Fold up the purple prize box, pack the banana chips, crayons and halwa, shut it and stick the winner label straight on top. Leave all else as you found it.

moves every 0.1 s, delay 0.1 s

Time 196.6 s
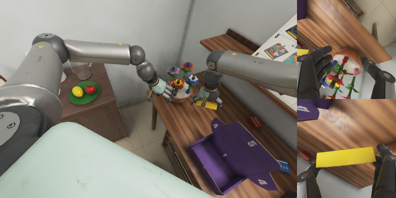C555 R582646344523597499417521552104t500437645i523577645m500559647r477584643e595547285 L523640357545589509422535552069t500544645i523458646m500458647r477458647e419558342

R472493472496525511500e504490497
R478495468498525510500e517491490
R486498460500524509500e530492481
R494501452501522506500
R505502449503517502500
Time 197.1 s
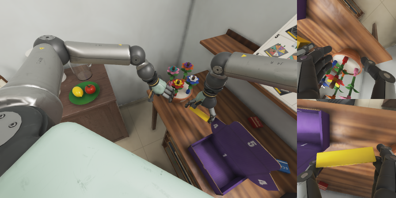C555 R569643326503599489446511583104t500437645i523577645m500559647r477584643e602540280 L523640357545589509422535552069t500544645i523458646m500458647r477458647e419559342

R512503449505512498500
R517504451506508496500
R520506452506505494500e525500472
R522507453506503492500e520499475
R523508455506502491500e519502476
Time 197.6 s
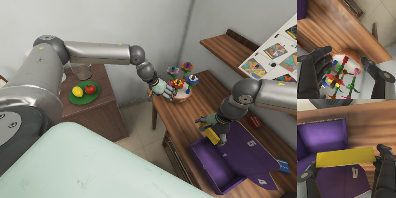C555 R577646300508600499462504592104t500437645i523577645m500559647r477584643e621541263 L523640357545589509422534552069t500544645i523458646m500458647r477458647e418559342

R524510455506501491500e516505478
R524513457506500490500
R524520460506499490500
R520522467505499491500
R511514480
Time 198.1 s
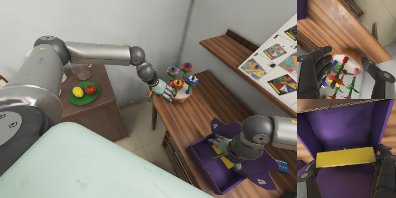C555 R591656276527596512463499593104t500437645i523577645m500559647r477584643e630548250 L523641357545589509422534552069t500544645i523458646m500458647r477458647e418560342

hold
hold
R499499500
R501502500
R505513500501499500500
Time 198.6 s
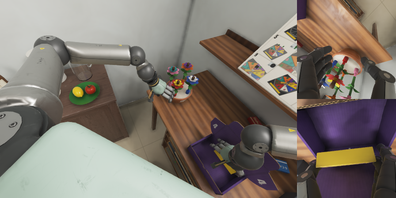C555 R592658275528595512463499593104t500437645i523577645m500559647r477584643e630549249 L523641357545589509422534552069t500544645i523458646m500458647r477458647e418560342

R507525499
R506530499
R502530499
R499527500e499527495
R499522500
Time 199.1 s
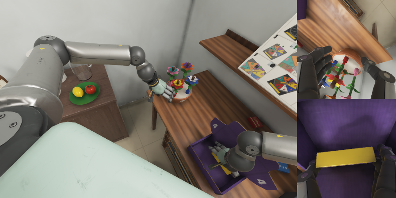C555 R594673275528595513462499592104t500437645i523577645m500559647r477584643e631561247 L523640357545589509422534552069t500544645i523458646m500458647r477458647e418560342

R500517498
R500512499e500512495
R499507499
hold
hold
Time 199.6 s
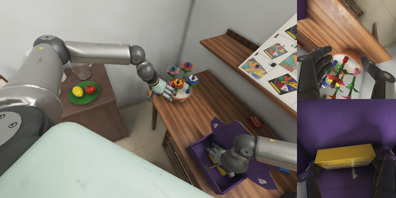C555 R594678275528595513462498592104t500437645i523577645m500558647r477584643e631566245 L523640358545589509422534552069t500544645i523458646m500458647r477458647e418559343

R500500500
R500499499
hold
hold
hold
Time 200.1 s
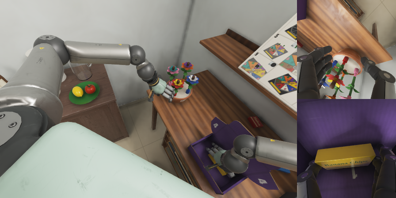C555 R594678275528595513462498592104t500437645i523577645m500558647r477584643e631566245 L523640357545589509422534552069t500544645i523458646m500458647r477458647e418559342

hold
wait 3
R500499499500500500500t500509502m500488501r500503498
Rt500502500m500497500r500501500
Rt500499500m500501500
hold
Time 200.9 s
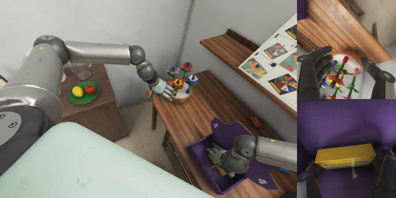C555 R594678275528595513462498592105t500437645i523577645m500560647r477584643e631566244 L523640357545589509422534552069t500544645i523458646m500458647r477458647e418559342

Rt500499500
Rt500499501m500500501r500499501
Rt500496501i500505498m500504501r500503498
hold
Rt500497500i500509496m500504500r500506496
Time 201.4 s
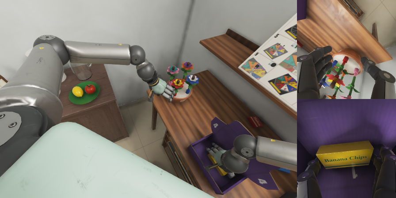C555 R594678275528595513462498592113t500433646i523579644m500563648r477584643e631566245 L523640357545589509422534552069t500544645i523458646m500458647r477458647e418559342

Ri500512493m500503499r500512491
Rt500500499i500513492r500511493
Ri500512492r500514489
R499500499i500509494
Ri500507495r500508493
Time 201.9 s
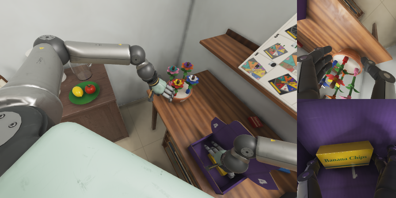C555 R594678275528595513462498592118t500432645i523595635m500567647r477596635e631566245 L523640357545589509422534552069t500544645i523458646m500458647r477458647e418559342

Ri500506495r500505496
R499493500
R496474503500498500500
R493457507500496500500t500502500m500498500
R489452510500494500500t500506500m500495500e500470511
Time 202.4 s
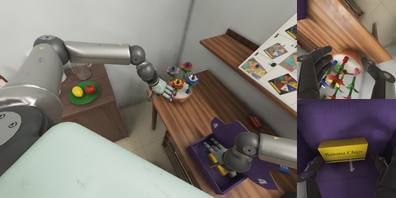C555 R592671276527595514460498592118t500431645i523602629m500567647r477603629e631563245 L523640357545589509422534552069t500544645i523458646m500458647r477458647e418559342

R484453513500492501500t500509500m500491500e493459519
R482455515500490501500t500506500m500499500e490456522
R480455519500490501500t500508502i500498502m500486502r500498501e486454520
R479459521500489501500t500497500i500501500m500499500r500500499e485459517
R478460523500488500500t500499499m500497499r500501499e484464515
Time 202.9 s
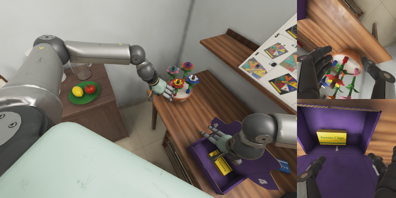C555 R584645285523595519445497583099t500440646i523602630m500557648r477601631e628542253 L523639357545589509422534552069t500544645i523458646m500458647r477458647e418559342

R477462526500488500500t500501499m500501499e481462514
R478465529500488500500t500504499e480463512
R480467534500489500500t500510501i500499501m500485501r500497502e482471510
R484472538499491499500t500501500i500500499m500501500r500499501
R493479543498494498500t500502500i500501499m500497500
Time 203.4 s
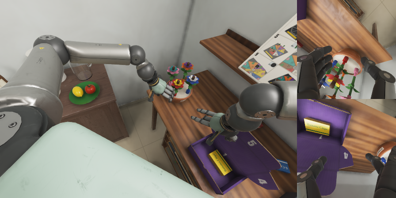C555 R573627302519595523428497569089t500444645i523601631m500551648r477601630e618522261 L523640357545589509422534552069t500544645i523458646m500458647r477458647e419559342

R503489545498498497500t500498500i500502498m500507499
R515501545497503496500i500504496
R524510542497508495500m500503499e482509521
R530516535498511495500e484512519
R535519530500514494500e486517518
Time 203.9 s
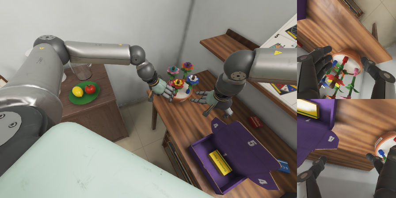C555 R579626326526595516431507572095t500442645i523600631m500556647r477602629e608521270 L523640357545589509422534552069t500544645i523458646m500458647r477458647e418559342

R538521524501516494500e489521516
R540523518503517494500e493522512
R544523513506518494500e499522507
R545522508508519495500e505523502
R547521502510519495500e512524496
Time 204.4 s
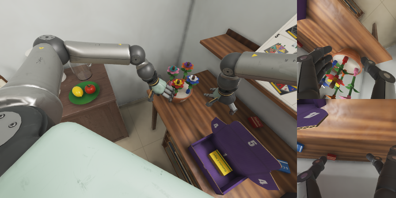C555 R601638337540591510458509590096t500442645i523600631m500556646r477602629e603532277 L523640357545589509422535552069t500544645i523458646m500458647r477458647e418559342

R548521497512519494500
R546521493513517493500
R544523490511514492500
R542526488509511489500
R540528489506508487500e502533500
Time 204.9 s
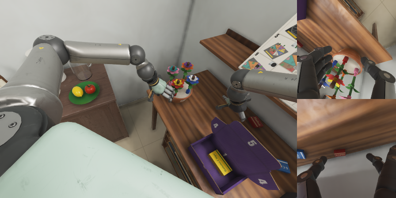C555 R627650335555583512489493599096t500442645i523600631m500556646r477602629e610543274 L523640357545589509422534552069t500544645i523458646m500458647r477458647e418559342

R538530489502505485500e495540503
R537532490499503485500e491546503
R537532494497500487500e492549498
R534528496497499490500e494543495
R520515497e496524497
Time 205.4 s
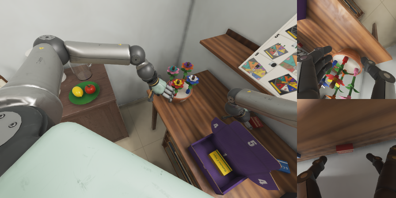C555 R648667330575566508494495600096t500442645i523600631m500556646r477602630e609565273 L523640357545589509422534552069t500544645i523458646m500458647r477458647e418559342

hold
hold
R499498499500500500500
R500499499
hold
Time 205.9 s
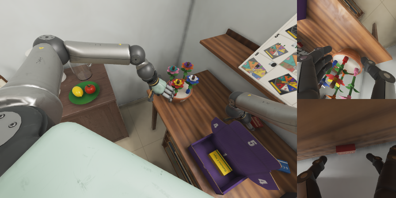C555 R651669330576564508493496600096t500442645i523600631m500556646r477602630e608570273 L523640357545589509422534552069t500544645i523458646m500458647r477458647e418559342

hold
R514502499t500501499m500499500
R528505499500501500500
R535506499e502512494
R533507499e501514494
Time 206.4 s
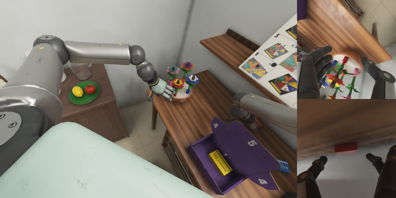C555 R661671331576564507494496600094t500443645i523600631m500555646r477602630e609573271 L523640357545589509422534552069t500544645i523458646m500458647r477458647e418559342

R527510498500501500500
R519513499
R511515500
R507515500
R503509499
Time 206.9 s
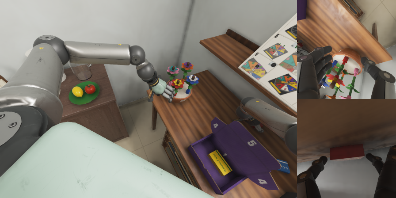C555 R671679331576564506495496600094t500443645i523600631m500555646r477602630e606580271 L523640357545589509422534552069t500544645i523458646m500458647r477458647e418559342

hold
R500499498
hold
Rt500501500i500503498m500497500
Rt500505500m500494500
hold
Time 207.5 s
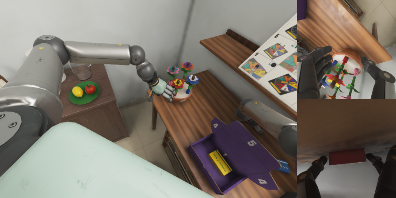C555 R672680331576564506495496600093t500443644i523600631m500555646r477602630e603583271 L523640357545589509422534552069t500544645i523458646m500458647r477458647e418559342

Rm500494500
Rm500494500
Rt500503500m500494500
Rt500504500m500494500
Rt500505500m500495500
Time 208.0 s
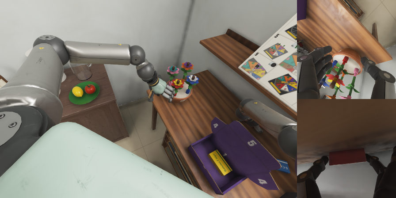C555 R671680331576564506495496600081t500447644i523602629m500545646r477602630e603583271 L523640357545589509422534552069t500544645i523458646m500458647r477458647e418559342

Rt500505500m500501500
Rt500505501
Rt500505500m500502500
hold
Rt500505500
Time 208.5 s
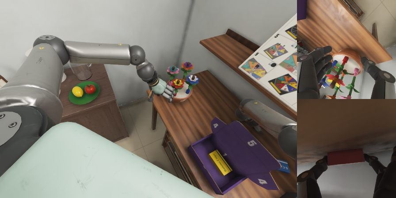C555 R671680331576564506495496600075t500452645i523603629m500545646r477602630e603583271 L523640357545589509422534552069t500544645i523458646m500458647r477458647e418559342

hold
Rt500505500
Rt500505500
Rt500505500
Rt500501500m500497500
Rt500505500i500498502m500490500r500498502
Rt500510499i500494505m500482498r500495504
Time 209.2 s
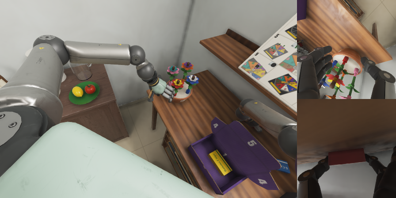C555 R672680331576564506495496600069t500458645i523602629m500544646r477602630e603583271 L523640357545589509422534552069t500544645i523458646m500458647r477458647e418559342

Rt500514498m500478497r500494505
Ri500494505m500481497r500494505
Rt500516498i500494505m500480497r500494505
Ri500494505r500494505
Ri500494505r500493505
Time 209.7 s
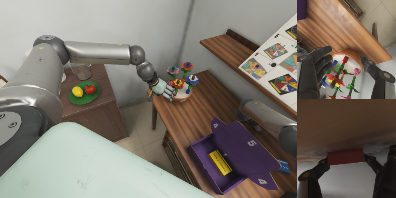C555 R671680331576564506495496600064t500459644i523597634m500541646r477594637e604583271 L523640357545589509422534552069t500544645i523458646m500458647r477458647e418559342

R498498498i500492505m500479497
R490490498
R480482498
R469479499i500493504r500498501
R461480499501501501500i500493504
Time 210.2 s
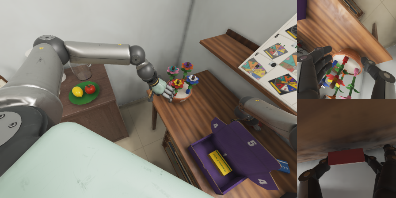C555 R665676331576564507495496600064t500459645i523589640m500541646r477589640e607578270 L523640357545589509422534552069t500544645i523458646m500458647r477458647e418559342

R456482501504503504500e501488504
R453484504507506507500i500494503r500497502e499489505
R452486506510508510500e498492505
R451487509511510513500
R453488509511512515500i500497501r500499500
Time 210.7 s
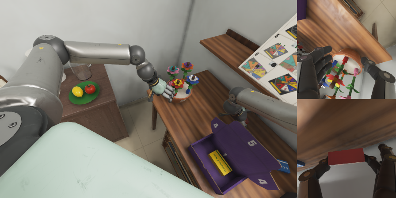C555 R641667334569572509505483598064t500459645i523580644m500541646r477585642e610571271 L523640357545589509422534552069t500544645i523458646m500458647r477458647e418559342

R452489508510512516500
R452490508509512516500
R453491508507512515500r500497501e492495508
R452491506505511515500e488486514
R451491505503510515500r500496502e487479516
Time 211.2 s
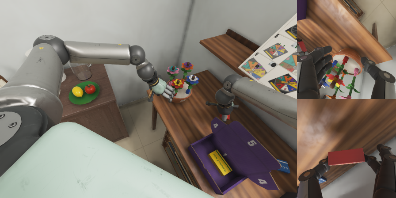C555 R611662339545589509536473589064t500459645i523577645m500541646r477582643e608567274 L523640357545589509422534552069t500544645i523458646m500458647r477458647e418559342

R451492501500508514500r500496502e486482515
R452493497497505513500e484485515
R453494493495502513500e485483513
R453494487493498513500e488486510
R458494478492494511500e495488504
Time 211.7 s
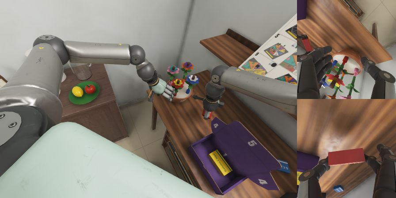C555 R587659338525597502548486587064t500460645i523578645m500541646r477579645e602558280 L523640357545589509422535552069t500544645i523458646m500458647r477458647e418559342

R462494470491490510500e500488500
R472493462492486509500e508484496
R481492456494483508500e518485488 Le502500501
R490492451496482507500e526491482
R498492449498482506500e530493475
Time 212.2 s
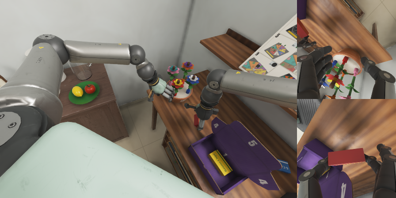C555 R570655319509599492527505596064t500460645i523578645m500541646r477578645e605550278 L523639357545589509422535552069t500544645i523458646m500458647r477458647e419559342

R503492449499482505500e531493473
R506493449500482505500e531494469
R509492449501482504500e530493466
R511493449502483503500e529495463
R512495450502483503500e527496461
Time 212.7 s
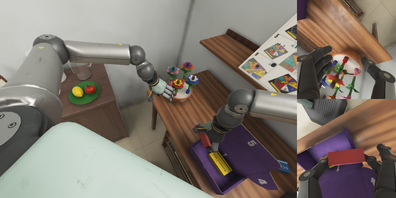C555 R572652292503600495492506600064t500460645i523578645m500541646r477578645e622546262 L523640357545589509422534552069t500544645i523458646m500458647r477458647e418559342

R513497451502484502500
R514504453502485502500e524511455
R514509458503486501500
R509507474502492500500
R502502490500497500500
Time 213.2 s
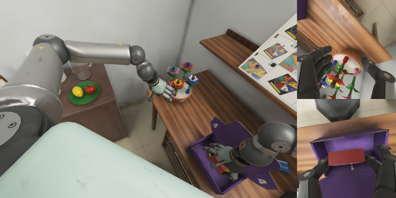C555 R579654268500600501464500593064t500460645i523578645m500541646r477578645e636550236 L523640358545589509422534552069t500544645i523458646m500458647r477458647e418559343

hold
hold
hold
R500499499
R501500499
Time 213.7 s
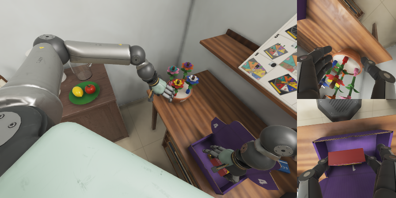C555 R579654267500600500464500593064t500460645i523578645m500541646r477578645e636550236 L523640357545589509422534552069t500544645i523458646m500458647r477458647e418559342

hold
hold
hold
R503512500
R506525501
R505531500
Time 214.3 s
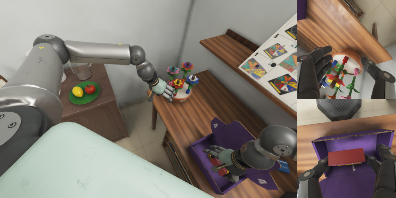C555 R580657267500600500464500593064t500460645i523578645m500541646r477578645e636551236 L523640357545589509422534552069t500544645i523458646m500458647r477458647e418559342

R502531500
R500530500e498517504
R499526499e497515504
R496519497e498511504
R494511497
